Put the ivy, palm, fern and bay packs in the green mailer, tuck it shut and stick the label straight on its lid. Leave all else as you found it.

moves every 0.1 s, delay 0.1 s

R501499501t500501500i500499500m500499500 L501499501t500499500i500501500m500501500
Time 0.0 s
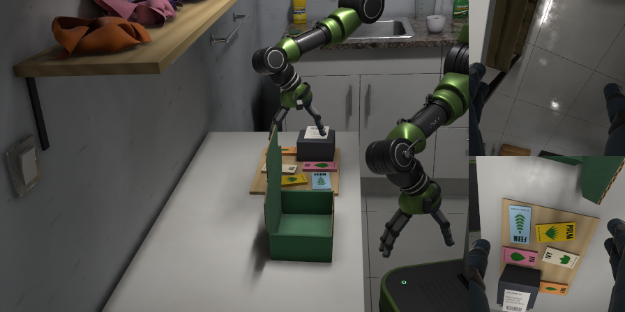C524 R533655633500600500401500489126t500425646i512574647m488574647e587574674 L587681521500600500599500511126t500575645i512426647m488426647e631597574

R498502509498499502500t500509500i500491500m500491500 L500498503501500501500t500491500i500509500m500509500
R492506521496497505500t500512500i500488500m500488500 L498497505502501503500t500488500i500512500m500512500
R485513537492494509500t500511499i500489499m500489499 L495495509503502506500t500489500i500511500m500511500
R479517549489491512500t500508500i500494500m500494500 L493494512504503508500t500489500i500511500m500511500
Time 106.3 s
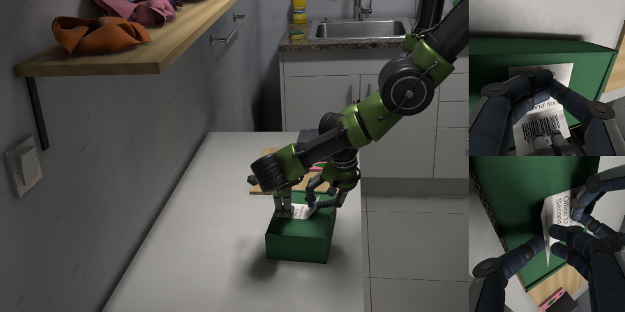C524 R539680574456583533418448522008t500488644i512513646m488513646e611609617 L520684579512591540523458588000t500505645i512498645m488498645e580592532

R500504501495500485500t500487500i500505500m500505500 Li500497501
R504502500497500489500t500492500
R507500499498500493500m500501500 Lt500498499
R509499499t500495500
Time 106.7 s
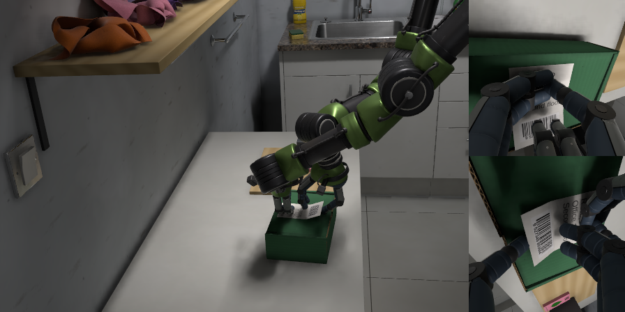C524 R538681575472592528409465524033t500472645i512522647m488522646e605607615 L520684579513591540522458588000t500505645i512498644m488498645e580592532

R510499498t500498501
Rt500505501 Lm500497501
Rt500507500 Lt500499500
hold
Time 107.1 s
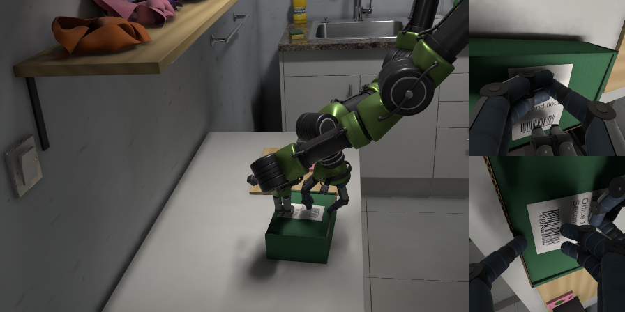C524 R541681574475593528408468524036t500470646i512523647m488523647e605607615 L520684579512591540523458588000t500505644i512498644m488498645e580592532

Rt500503500
hold
R503499501
R510495500
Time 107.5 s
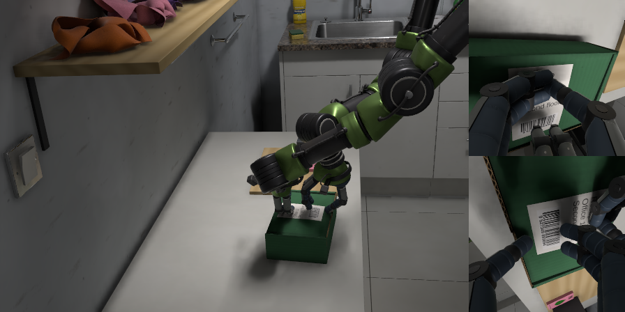C524 R540681574475593528408468525030t500476646i512523647m488523647e605607615 L520684579512591540523458588000t500506645i512498644m488498644e580592532

R519490501t500496500i500504500m500504500 L503501500t500499499
R525485510501500503500t500488500i500513500m500513500 L503494500
R527482522502500506500t500480500i500520500m500520500 L505486500
R527481535503501509500t500480500i500521500m500521500 L517483496
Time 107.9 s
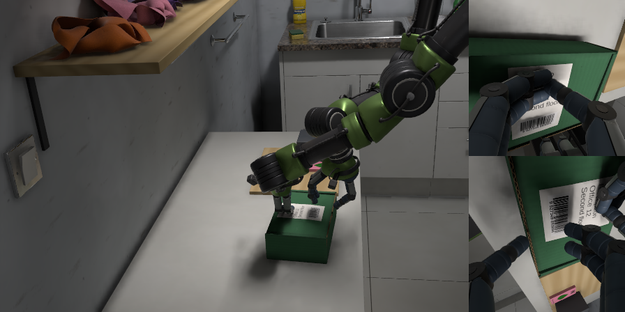C524 R546678576473592528409466524045t500468646i512530647m488530647e610609618 L520683579513591540522458588000t500505644i512496645m488496645e581593532

R526480543504501512500 L528486492t500499500
R526480548505500513500 L530497491
R525480549505500513500 L522506493
R524480549505500513500 L511514497t500499500
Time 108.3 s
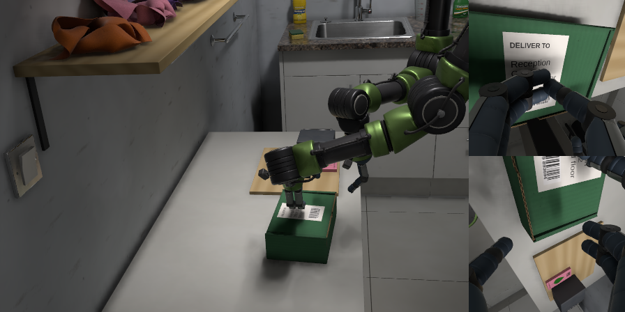C524 R554670592461586531415453523079t500452646i512547647m488547647e626613631 L528679577512591540523458588000t500505644i512495645m488495646e596602530

R522481547505500513500 L503517499
R519484540504500511500 L500513500m500501500
R515488531503500509500 Li500501500
R510492518 Li500499501
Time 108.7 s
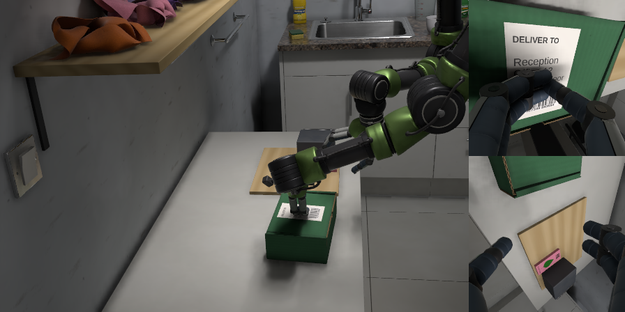C524 R561664608449578535423440521080t500451646i512548647m488548647e642611644 L530684577513591540522458588000t500505644i512497644m488496645e595602529

L502501500
L502493500
L504485499
L516483495
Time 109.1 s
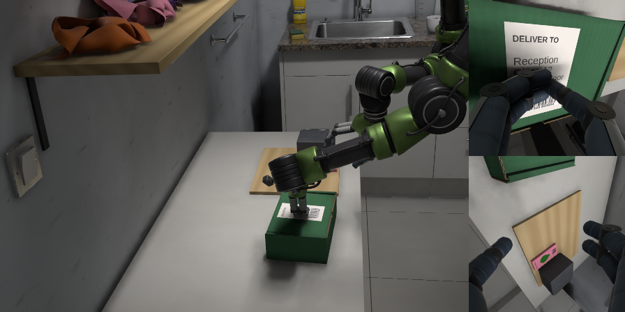C524 R562662611446576535425437520080t500451646i512548647m488548647e647610648 L530683577513591540522458588000t500505644i512496645m488496646e596602529

L528487492
L529498491
L521507494m500501500
L510515497t500498500
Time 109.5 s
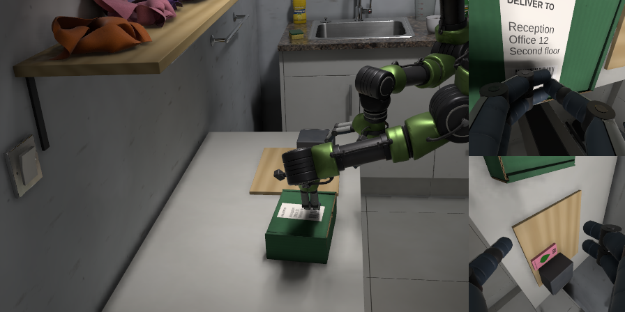C524 R562662611446576536425437520080t500451646i512548647m488548647e647610648 L538680575512591540522458588000t500505644i512496646m488496646e607607528

L503517499
L500512499i500501500
hold
hold
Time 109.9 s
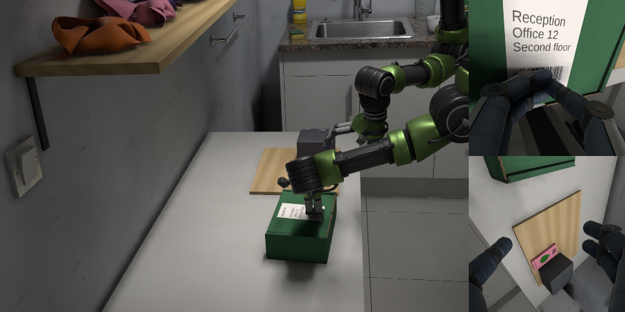C524 R562663611446576536425437520080t500451646i512548647m488548647e647610648 L539684574513591540522458588000t500505645i512497645m488497646e607607528

L502500500
L502489500
L500477498t500499499i500498501
L493467488t500510502i500489502m500490502
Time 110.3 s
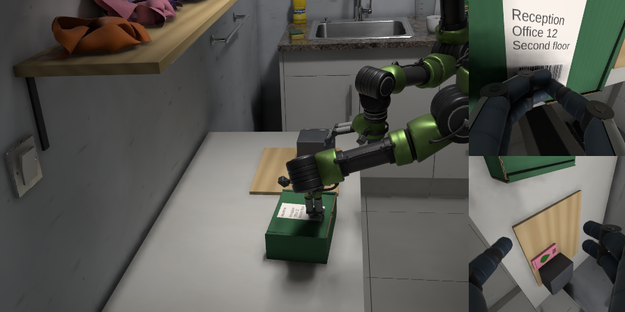C524 R562663611446576536425437520080t500451646i512548647m488548647e647610648 L539682574513591540522458588000t500505645i512496646m488496646e607607528

L487464476t500530503i500474503m500474503
L480467463500501500500t500541501i500461501m500461501
R501500500 L474471455t500533498i500471499m500470499
L471474451i500479498m500479498
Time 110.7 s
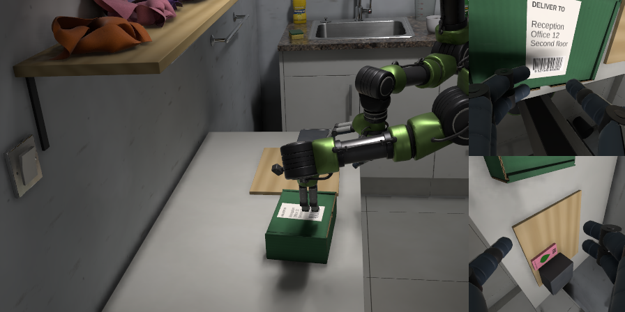C524 R562662611446576536425437520080t500451646i512548647m488548647e647610648 L534671565513591540523458588054t500537648i512466649m488467649e608608525

L472476452
L476480458
L482484468t500501500
L490490481
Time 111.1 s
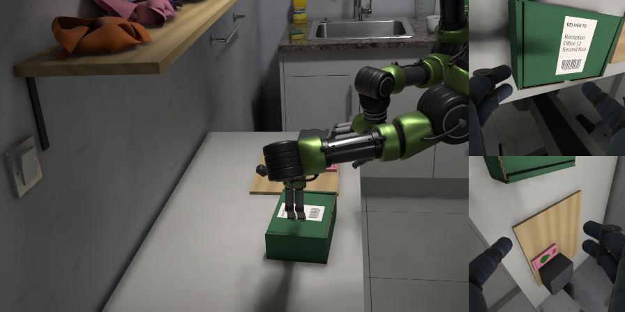C524 R562663611446576536425437520080t500451646i512548647m488548647e647610648 L525663548513591540523458588079t500549645i512453647m488453647e599604520

hold
hold
hold
hold
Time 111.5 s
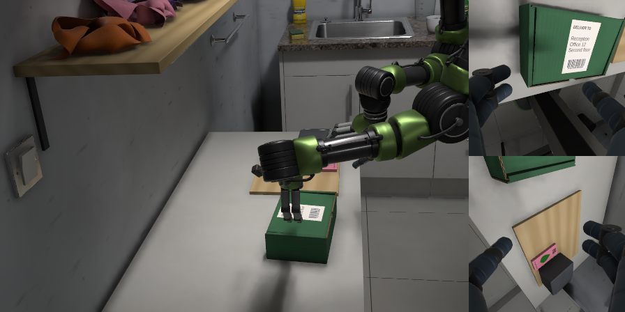C524 R562663611446576536425437520080t500451646i512548647m488548647e647610648 L524661545513591540523458588080t500549645i512452647m488453647e597603518

hold
hold
hold
hold
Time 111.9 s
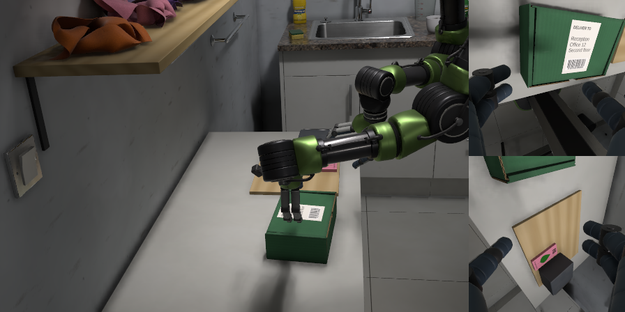C524 R562663611446576536425437520080t500451646i512548647m488548647e647610648 L523661545513591540523458588080t500549645i512452647m488453647e597603518

hold
hold
hold
hold
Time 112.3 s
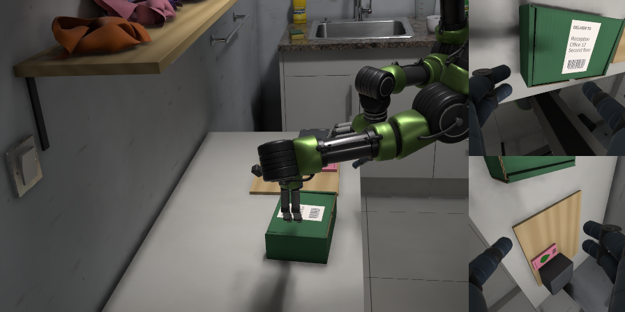C524 R562663611446576536425437520080t500451646i512548647m488548647e647610648 L523661545513591540523458588080t500549645i512452647m488453647e597603518

done
